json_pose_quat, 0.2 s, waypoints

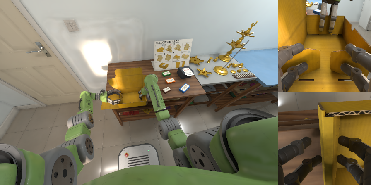R 540 -121 811, 14 10 -99, 2 99 11, 42, tips 18 -29 146, 18 29 147, -18 29 147, -18 -12 147. L 549 102 837, -2 -97 -22, -100 2 -1, 67, tips 19 41 147, 18 -43 146, -18 -37 146, -18 37 146. Base. Head -8 55. Camera 101 -9 1515, 57 -8 -82, -14 -99 0
{"right": {"position": [0.540, -0.121, 0.811], "rotation": [0.068, 0.013, 0.996, 0.053], "gripper": 0.042, "thumb": [0.018, -0.029, 0.146], "index": [0.018, 0.029, 0.147], "middle": [-0.018, 0.029, 0.147], "ring": [-0.018, -0.012, 0.147]}, "left": {"position": [0.549, 0.102, 0.837], "rotation": [0.442, 0.544, -0.562, 0.439], "gripper": 0.067, "thumb": [0.019, 0.041, 0.147], "index": [0.018, -0.043, 0.146], "middle": [-0.018, -0.037, 0.146], "ring": [-0.018, 0.037, 0.146]}, "base": [0.000, 0.000, 0.000], "head": [-0.141, 0.959]}

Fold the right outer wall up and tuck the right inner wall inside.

{"right": {"position": [0.542, -0.121, 0.811], "gripper": 0.026, "thumb": [0.018, -0.021, 0.144], "index": [0.018, 0.015, 0.143], "middle": [-0.018, 0.016, 0.143], "ring": [-0.018, 0.000, 0.141]}, "left": {"position": [0.545, 0.100, 0.827], "rotation": [0.446, 0.553, -0.560, 0.426], "gripper": 0.052, "thumb": [0.018, 0.039, 0.147], "index": [0.018, -0.039, 0.147], "middle": [-0.018, -0.038, 0.147], "ring": [-0.018, 0.038, 0.147]}, "head": [-0.145, 0.960]}
